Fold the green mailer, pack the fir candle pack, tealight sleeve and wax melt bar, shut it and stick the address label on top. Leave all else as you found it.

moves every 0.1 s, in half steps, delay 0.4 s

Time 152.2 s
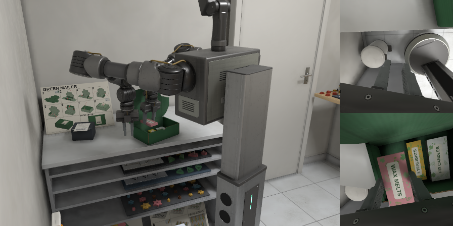C520 R466656637486598516575500566049e517563662 L444655589500600500599500511024e408556551

R482536518
R484568515
R492588509
R499594502
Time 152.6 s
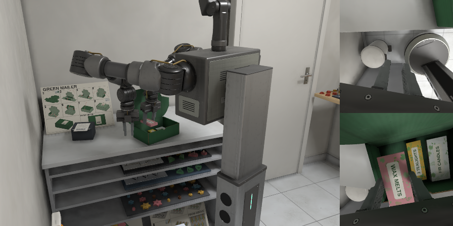C520 R466656637486598516575500566049e517563662 L444655589500600500599500511024e408556551

R502580499
R501554498
R501534498500500500510
R500516500500500500505
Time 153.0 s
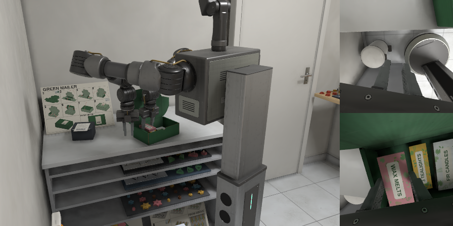C520 R463668639487598515575500566049e516571660 L444655589500600500599500511024e408556551

hold
hold
hold
hold
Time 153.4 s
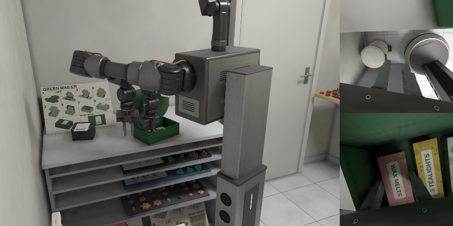C520 R463680639486598516575500566055e516580658 L444655589500600500599500511024e408556551

R501494502e498488499 L500494500e500492500
R501482502e498476499 L500482500e500480500
R500466500e500464500 L500466500e499466498
R501450498e501454502 L500450500e499452498
R502446499e501448502 L500446500e499448498
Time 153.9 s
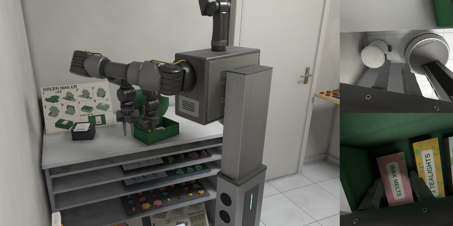C520 R463681639486598516575500566054e516581658 L444655589500600500599500511024e408556551

R500448500e501450502 L502448499e499450498
R500456500e501456502 L502456499e500458500
R500462500e500462500 L500464500e500462500
R500464500e500462500 L498464501e500462500
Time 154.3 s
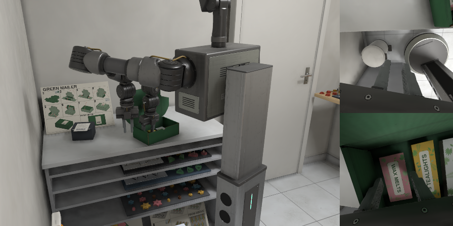C520 R463675639486598516575500566054e516575658 L444649589500600500599500511024e408550551

R500466500e500464500 L500464500e498464501
R500470500e501468498 L500468500e499468502
R502482499e501478498 L502482499e499480502
Le501494504
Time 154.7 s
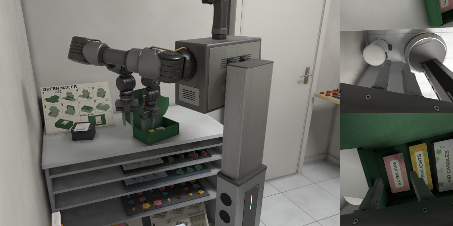C520 R463666639486598516575500566054e515566658 L444640589500600500599500511024e408541551

hold
hold
hold
hold
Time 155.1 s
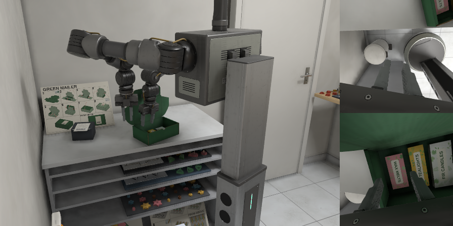C520 R463660639486598516575500566054e515560657 L444634589500600500599500511024e408535551

R511476495500498500472 L495496526500516500500
R524454491502492499500 L488492556502532499500
R548438498503470495500 L481486587502550499500
R571438512503446489500 L478484601502558501500e526482557
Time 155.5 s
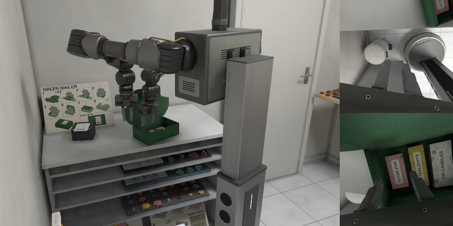C520 R463660639486598516575500566054e515560657 L444634589500600500599500511024e408535551

R581436534504432484500 L479482609502562501500e532478565
R580438549504428484500 L481482608503562503500
R569440563502428485500 L479482609503566503500
R561440571502430485500 L478484605503568503500
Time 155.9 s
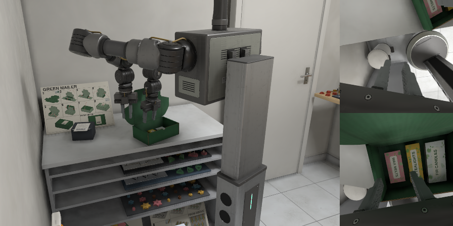C520 R468653638486598516570499572054e517554661 L442633598500600501600500493024e410534556

R554442582500430487500 L478486594503562503500
R548448588500432487500e575438553 L483490576502550501500
R539454595499434490500e572442543 L491492545502530501500
R532460597499434490500 L497496518
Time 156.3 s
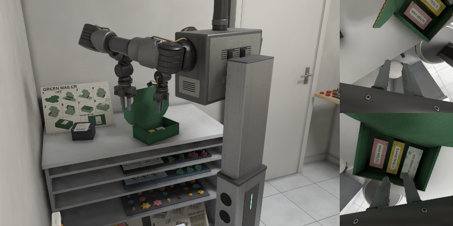C520 R482641646488599512530492595026e527540674 L438630619499600502588502452024e417531569

R521472602497434490500
R510484603498434492500 L499500498
R504496595496444493500
R500502575496454495500e517516514
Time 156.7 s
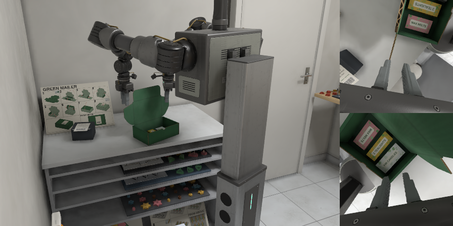C520 R492631663492599508483491598026e541528684 L434628635499600503567503425024e424529579

R499504546499474496500e509518510
hold
hold
hold
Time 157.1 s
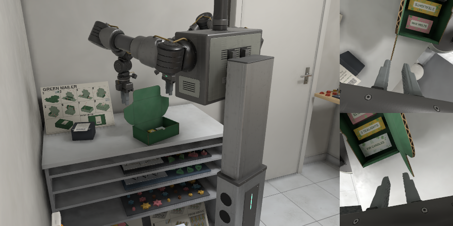C520 R495627682495600503444494583026e550524688 L434628635499600504566504425024e424529579

R499498498500500500500
R500500500
hold
hold
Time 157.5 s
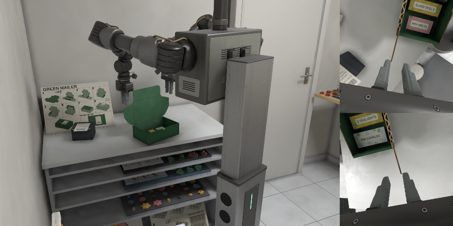C520 R495628688496600502435496576026e551526689 L434628635499600504566504425024e424529579

R495522506497500497500 L495520506497500497500
R490542509494500495500 L491542511494500494500
R488556510494500495500 L491556513494500494500
R492550509497500497474 L493552511495500497476
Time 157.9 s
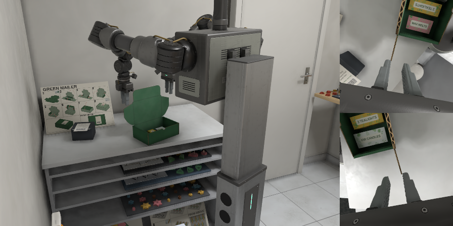C520 R495628688496600502435496576026e551526689 L434628635499600504566504425024e424529579

R497532505e494534502 L497534505
R500510500500500500500e501516502
hold
R501498498
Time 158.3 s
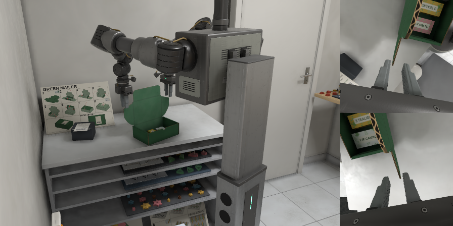C520 R494634689498600499435500576026e547531689 L433634636502600501566500425024e425534582

hold
R500500500500502500500 L500500500500496500500
R503500495500512500500 L505500496500486500500
R507498489500526500500 L512498490500474500500
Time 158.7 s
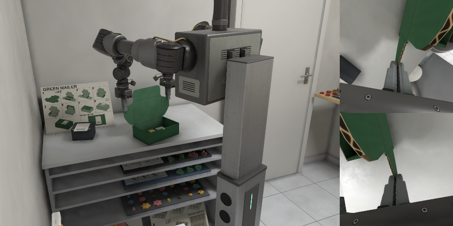C520 R493638690499600498435501576002e546535689 L433638637502600500566499425002e426538584

R513498481500540500500 L517496487500460500500
R514498477500550500500 L522496483500450500500
R513498473500558500500 L524496484500442500500
R510498472500560500500 L528498487499438498500
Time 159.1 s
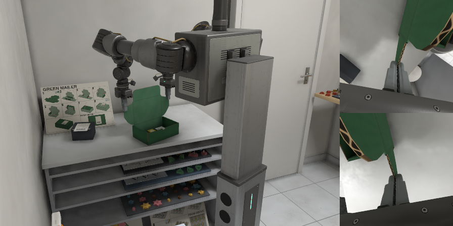C520 R493638690499600498437501577002e547535689 L433638637502600500569499427002e426538583

R508500470500562500500 L528498489500438500500e494510494
R505500467500562500500 L531500491500438500500e494508495
R505502463501562502500 L534500490502438501500e497510497
R507504460504562505500 L539502490505438503500e497516497
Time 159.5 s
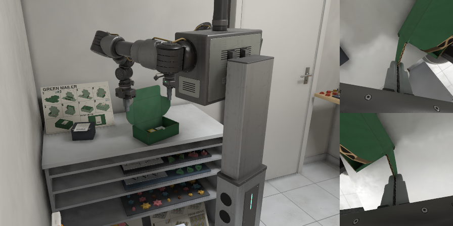C520 R496638686498600499464500593002e550537691 L437638634501600501588500452002e424539581

R504506459504562507500e503512503 L541504492507438504500e500516500
R502508460504560507500e496518499 L542508494509438503500e501510502
R497506461505560509500 L539506497509440503500e504520507
R495510464505558509500 L535508500511442503500e507524510
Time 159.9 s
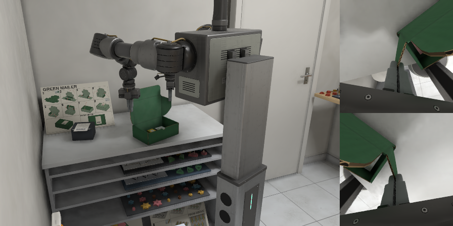C520 R497638681498600500500500600002e551540691 L441638632500600502599500487002e423541580

R494512466503554511500 L534510502511446503500
R495512468505550515500 L532512501514448504500
R500518466507544517500 L533516498516456506500e513518515
R503522468509538516500 L532520495519462507500e514504519
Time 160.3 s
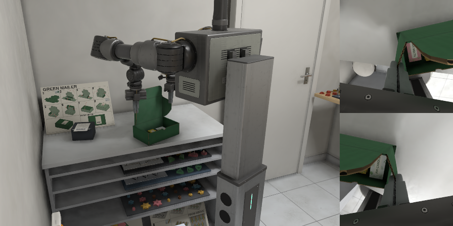C520 R497639672494600506545497589002e550543691 L450639631495600507594503533002e423544580

R508526472512526517500 L528524489519474507500e516504518
R511532476512516517500 L524530484517484509500
R514536479515508516500 L520534483516494512500
R517540480517502516500 L518538482517498516500
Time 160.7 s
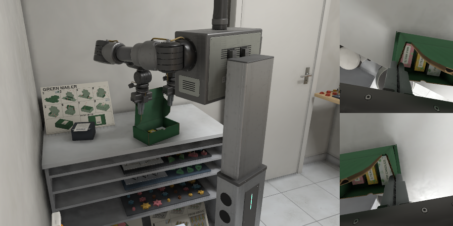C520 R496641666487598514573500569002e548547690 L456641631488598514577501564002e425549583

R516544483519498515500e464534471 L516542483518502518500
R515544487519496513500e457522467 L512542484516504518500e539536532
R508532493511496507500e467512474 L507530489510504512500e528516523
R504516499504498501500
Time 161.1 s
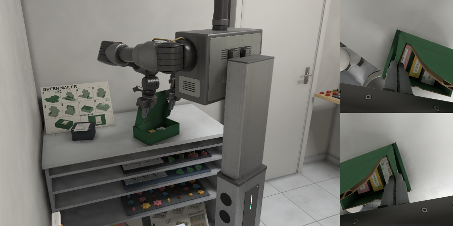C520 R498646661477594526581504558002e544552687 L461646629477594526568496573002e429551587

hold
hold
hold
L499502502500500500500
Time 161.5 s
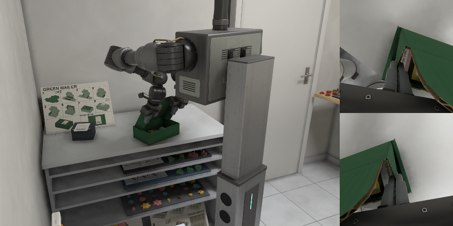C520 R501652658466586538580505560002e537557682 L463652625467586538570495572002e436557592

hold
hold
hold
L498500501500500500500
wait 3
L501500502500500500518
hold
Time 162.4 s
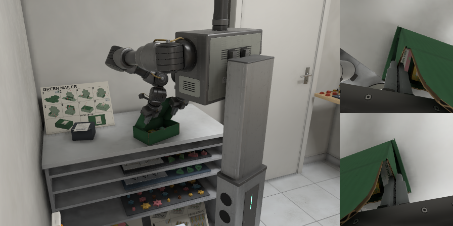C520 R501652658466586538580505560002e536557681 L463652625467586539570495572002e436557593

hold
L498502501
L499498498498502501500
L503488489494506502500e508472512
L509474483493510504500e523450527
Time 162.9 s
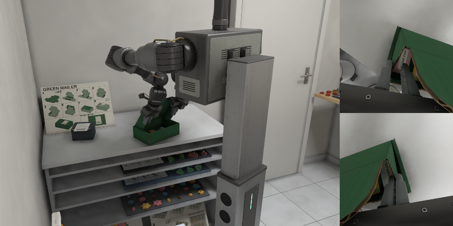C520 R501652658466586538580505560002e536557681 L463652626467586539570495572020e436557593

L514462477496512507500e543434539
R501506502 L510458472500508506500e544434535
L483468459501504504500e509452510
L455482447502500499540e460476470
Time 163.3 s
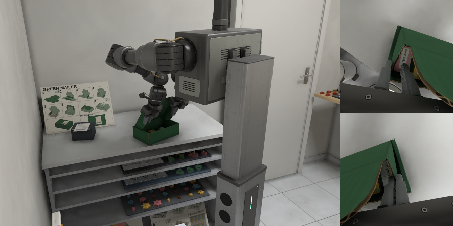C520 R501652658466586538580505560002e536557681 L464651625467586538571496571020e437556594

L439496445507498489540e404500418
L444502452514496479540e359532359
L463510467522492470540e344576303
L479508486529490464540e360596260
